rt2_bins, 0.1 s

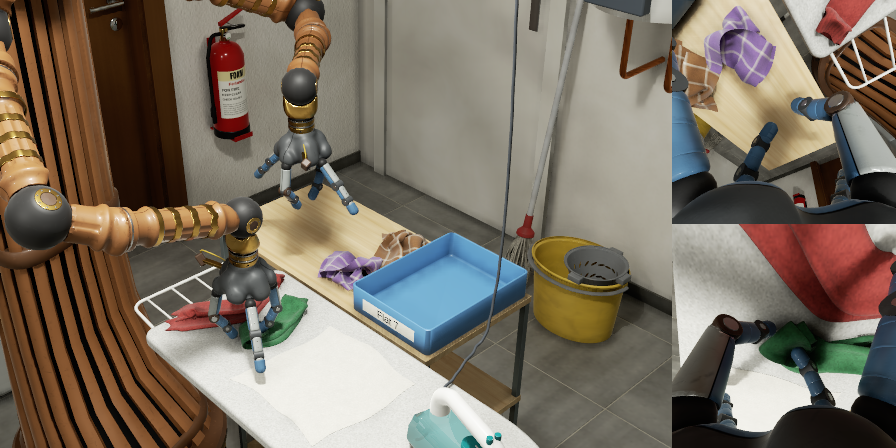R 556 -104 906, -5 1 -100, 70 72 -3, 37, tips 0 -28 179, 145 0 158, 0 29 179, -146 0 158. L 496 242 1038, 0 0 -100, -15 -99 0, 34, tips 0 27 179, 146 0 157, 0 -27 179, -146 0 158. Base. Camera 1538 -1377 2124, -44 74 -52, 87 50 -2

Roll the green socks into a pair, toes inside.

0 128 128 127 132 124 129 206 128 128 128 128 128 128 128 128 128 128 128 128 128 128 128 128 128 128 210 128 128 128 128 128 128 128 128 128 128 128 128 128 128 128
